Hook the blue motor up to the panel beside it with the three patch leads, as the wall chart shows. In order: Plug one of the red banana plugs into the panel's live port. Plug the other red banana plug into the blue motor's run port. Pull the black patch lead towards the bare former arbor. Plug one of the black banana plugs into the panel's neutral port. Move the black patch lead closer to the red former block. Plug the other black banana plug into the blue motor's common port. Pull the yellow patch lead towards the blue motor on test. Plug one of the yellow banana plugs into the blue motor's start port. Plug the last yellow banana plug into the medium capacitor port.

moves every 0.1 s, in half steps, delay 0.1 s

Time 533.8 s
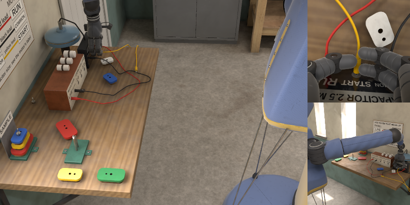C539 R422750656499600500492500400002t500486659i515508660m485511660e527631670

R484496501t500514491i500489493m500488494
R486496500
R489496500
Rt500516490i500487493m500487493
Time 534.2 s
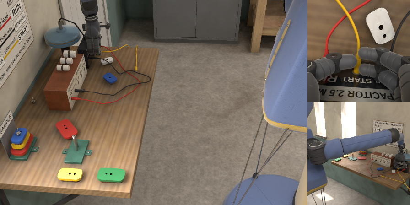C539 R420750656500600500493500400002t500486659i515508660m485511660e525632668

hold
hold
R497496497t500517489i500486492m500486492
R504496496
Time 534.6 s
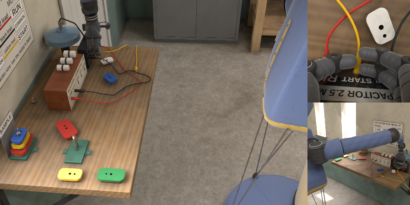C539 R420750656499600500493500400002t500486659i515508660m485511660e525632668

Rt500518488i500485491m500485491
R504496496
hold
hold
